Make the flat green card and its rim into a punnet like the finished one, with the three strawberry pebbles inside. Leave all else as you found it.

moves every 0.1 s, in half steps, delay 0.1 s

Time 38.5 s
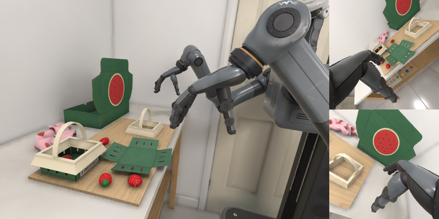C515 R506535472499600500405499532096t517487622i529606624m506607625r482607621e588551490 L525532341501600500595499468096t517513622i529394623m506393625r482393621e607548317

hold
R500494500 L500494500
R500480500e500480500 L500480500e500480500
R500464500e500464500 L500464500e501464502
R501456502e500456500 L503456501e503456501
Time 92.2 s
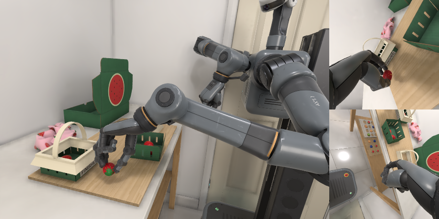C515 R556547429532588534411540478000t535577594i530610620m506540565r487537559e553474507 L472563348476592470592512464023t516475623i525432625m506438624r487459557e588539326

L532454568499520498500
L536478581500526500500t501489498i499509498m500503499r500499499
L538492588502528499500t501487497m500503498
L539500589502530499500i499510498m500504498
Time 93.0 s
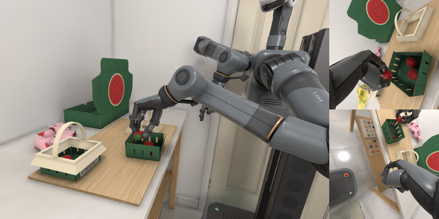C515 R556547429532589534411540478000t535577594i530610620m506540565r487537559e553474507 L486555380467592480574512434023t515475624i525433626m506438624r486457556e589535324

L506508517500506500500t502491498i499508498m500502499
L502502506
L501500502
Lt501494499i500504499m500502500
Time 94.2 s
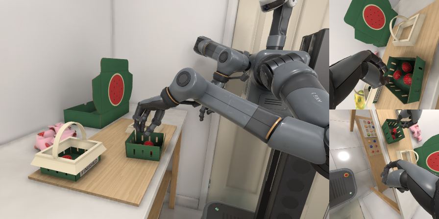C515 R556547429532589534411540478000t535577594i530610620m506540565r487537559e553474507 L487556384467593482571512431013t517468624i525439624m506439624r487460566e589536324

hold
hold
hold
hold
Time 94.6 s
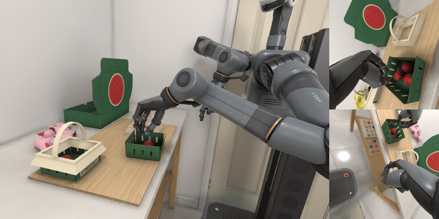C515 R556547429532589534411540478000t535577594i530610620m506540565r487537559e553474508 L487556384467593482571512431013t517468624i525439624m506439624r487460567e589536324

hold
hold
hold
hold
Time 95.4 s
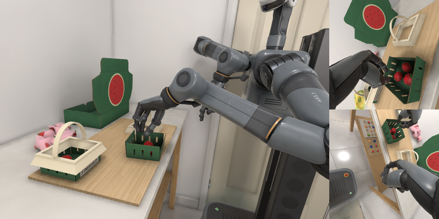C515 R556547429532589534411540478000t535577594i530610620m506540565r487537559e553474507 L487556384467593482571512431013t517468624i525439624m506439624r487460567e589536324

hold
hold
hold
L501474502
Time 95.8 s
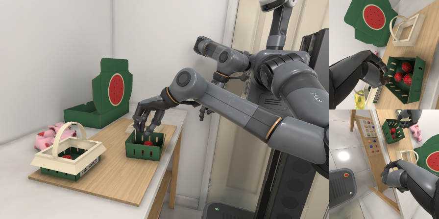C515 R556547429532589534411540478000t535577594i530610620m506540565r487537559e553474507 L487556384467593482571512431013t517468624i525439624m506439624r487460567e589536324

L499450503e481452479
L499448517503496498500e470382457
L497462533506492494500e458352461
L498470544505490492500t500501500i500499500m500499500e450382482
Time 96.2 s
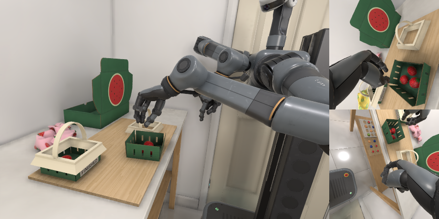C515 R556547429532588534411540478000t535577594i530610620m506540565r487537559e553474507 L487547386468593482573512432013t517468624i525439624m506439624r487460567e585523319

L495478563508486490500t500507500i501494500m500493500e436412501
L491488582511482488500t500510500i501490500m500490500e412408519
L491498578511482488500i501492500e417396530
L493500562509486492500e440390536
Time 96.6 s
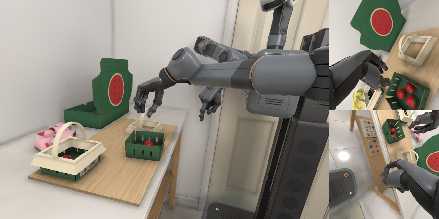C515 R556547429532588534411540478000t535577594i530610620m506540565r487537559e553474507 L486544401478596485581510442027t517475624i526431624m506431624r487460567e570500319

L495498548508488495500
L497496543508488495500e473350572
L495498558511484491500e466354603
L492502584512480485500e452392614
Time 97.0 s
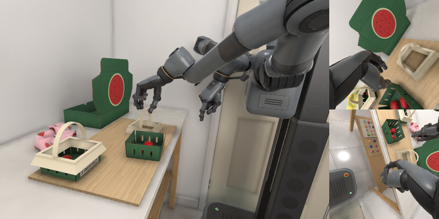C515 R556547429532588534411540478000t535577594i530610620m506540565r487537559e553474507 L485543412484598489587508451032t517478624i526429624m506429624r487460567e560470330

L491502596512480485500e445444600
L493500595515480486500e447482577
L493500578514482489500e455500555
L496498560509486492500e466506539
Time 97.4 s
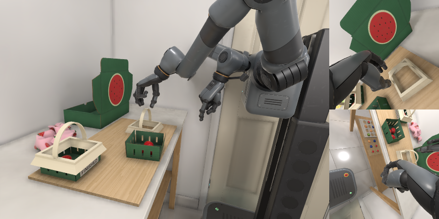C515 R556547429532588534411540478000t535577594i530610620m506540565r487537559e553474507 L484544432497600496594502465032t517478624i526429624m506429624r487460567e550455352

L498498537507490496500e478508521
L499498517e489510505
Le496506498
L500500500
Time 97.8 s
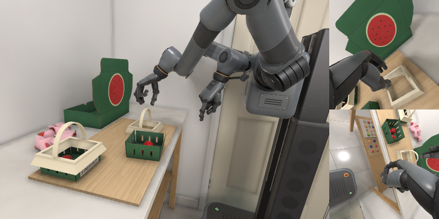C515 R556547429532589534411540478000t535577594i530610620m506540565r487537559e553474507 L484544439500600500596500471032t517478624i526429624m506429624r487460567e544456358

L500500500
hold
hold
L499512498
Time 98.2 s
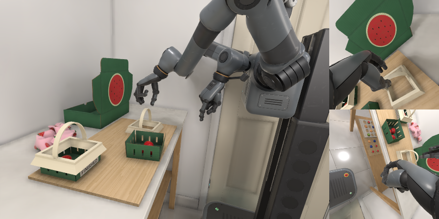C515 R556547429532589534411540478000t535577594i530610620m506540565r487537559e553474507 L483544439500600500596500471032t517478624i526429624m506429624r487460567e544456358

L497530495499500498500t500497500m500501500
L496536493t500493500i500504500m500504500
L496532498
L500522500t500494500i500504500m500504500
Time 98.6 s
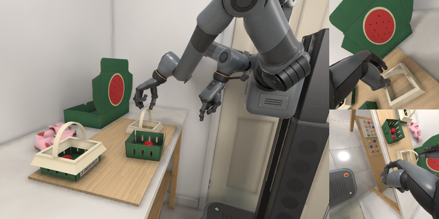C515 R556547429532589534411540478000t535577594i530610620m506540565r487537559e553474507 L483550439500600500596499471026t517474624i526431624m506431624r487460567e542457359

Li500504500m500504500
Li500504500m500504500
Lt500497499i500501500m500501500
Lt500499500
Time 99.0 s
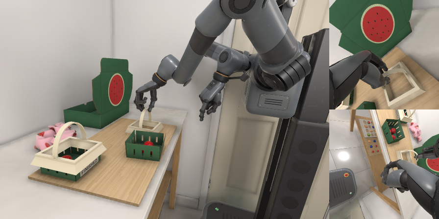C515 R556547429532589534411540478000t535577594i530610620m506540565r487537559e553474507 L483552439500600500596500471017t517469624i525436624m506436624r487460567e541458360

Lt500495500i500504500m500504500
Lt500496500
Lt500495500m500505500
Lt500499500i500501500m500501500
Lt500495498i500501499m500501499r500500499
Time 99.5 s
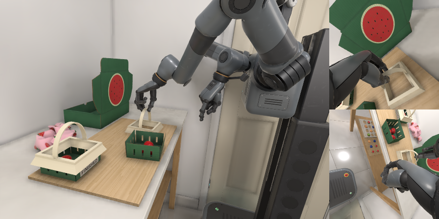C515 R556547429532589534411540478000t535577594i530610620m506540565r487537559e553474507 L483552439500600500596500471011t517466624i525438625m506438625r487460567e541458360

Lr500500497
Lt500494498i500503499m500503499
Lr500500497
hold
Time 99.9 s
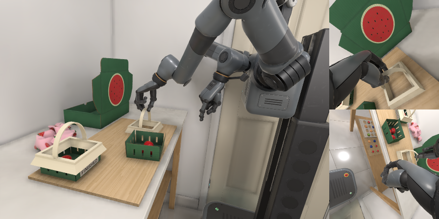C515 R556547429532589534411540478000t535577594i530610620m506540565r487537559e553474507 L483552439500600500596500471010t517465623i525438624m506439624r487460564e541458360

hold
L500482500t501495499r500499498
L500458500
L500430493
L502412482500498500500e535490458
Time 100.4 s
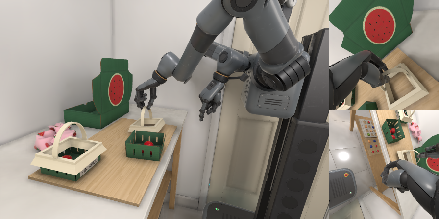C515 R556547429532588534411540478000t535577594i530610620m506540565r487537559e553474507 L483548439500600500596500471009t517465623i525439624m506439625r487459561e543457359

L507428452500494500500
L512464419500490500500
L512488397500488500500
L513498391500488500500
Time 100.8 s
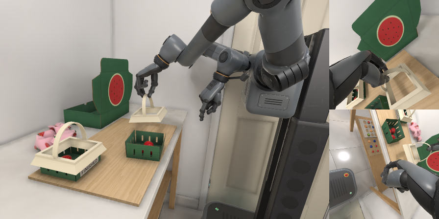C515 R556547429532589534411540478000t535577594i530610620m506540565r487537559e553474508 L484534429500600500597500475009t517464623i525439624m506439625r487459561e551459346

L514502396499488498500
L514504400499488498500
L512502416497488499500
L508502435497490499500
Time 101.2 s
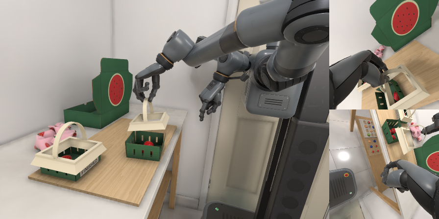C515 R556547429532589534411540478000t535577594i530610620m506540565r487537559e553474508 L486533408500600501598500483009t517464623i525439624m506439625r487459561e563478326

L503500460
L502500482
L501500494
hold
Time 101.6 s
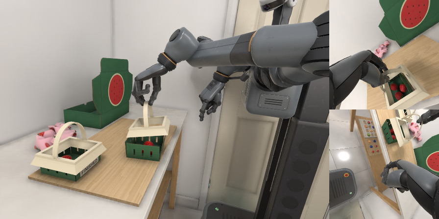C515 R556547429532589534411540478000t535577594i530610620m506540565r487537559e553474508 L488534396500600500599500488009t517464623i525439624m506439625r487459561e568489320

hold
hold
Le499508498
Le495526496
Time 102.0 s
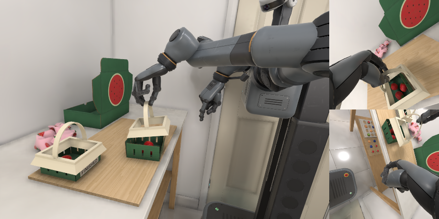C515 R556547429532589534411540478000t535577594i530610620m506540565r487537559e553474507 L488534396501600500599499488009t517464623i525439624m506439625r487459561e568488320

L500498500e492540495
Le489548498
L500500500500498500500e487554499
Re500502500 L500500500e488562503
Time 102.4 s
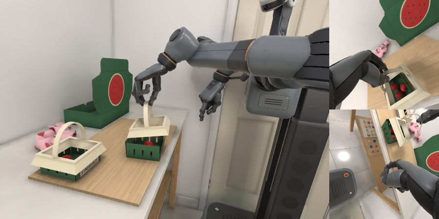C515 R556547429532589534411540478000t535577594i530610620m506540565r487537559e553474507 L488534396501600500599499488009t517464623i525439624m506439625r487459561e567496320

Le484570508
Le483576511
Le481580519
Le482580524
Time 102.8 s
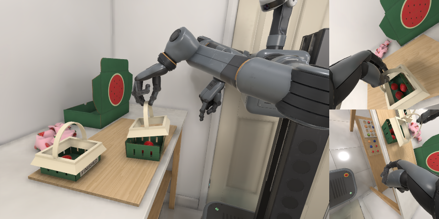C515 R556547429532589534411540478000t535577594i530610620m506540565r487537559e553474507 L488534396500600500599500489009t517464623i525439624m506439625r487459561e563511321

L500498500e482578531
Le482580538
Le482576542
Le482574550
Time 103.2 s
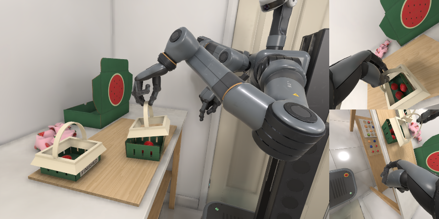C515 R556547429532589534411540478000t535577594i530610620m506540565r487537559e553474507 L488534396500600500599500489009t517464623i525439624m506439625r487459561e560529328

Le483570554
Le483566559
Le485560562
L507498500499502506500e501546545
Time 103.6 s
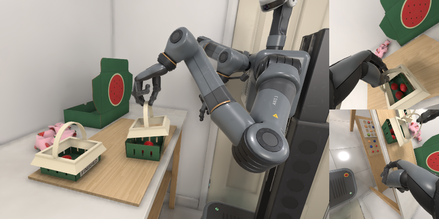C515 R556547429532589534411540478000t535577594i530610620m506540565r487537559e553474507 L488534396501600500599499489009t517464623i525439624m506439625r487459561e556544340

L514496500500504514500e515560557
L515494497500504519500e514590617
L513496499501502516500e508592674
L508500502500502512500e509568694
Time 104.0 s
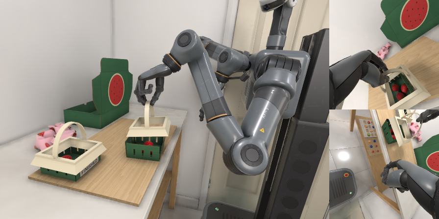C515 R556547429532588534411540478000t535577594i530610620m506540565r487537559e553474507 L490533395492600501599508487009t517464623i525439624m506439625r487459561e558559357

L508504505498502508500e510534663
L506504501e507512588
L503500498e501502523
hold
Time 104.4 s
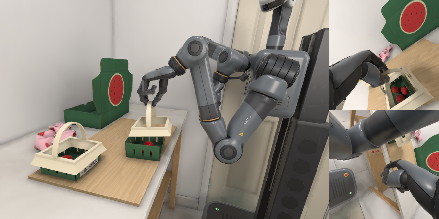C515 R556547429532589534411540478000t535577594i530610620m506540565r487537559e553474507 L491534396485599502598515485008t517464623i525439624m506440624r487459561e560568389

hold
Lt500498500m500503499
hold
L499498491500502504500e502502529
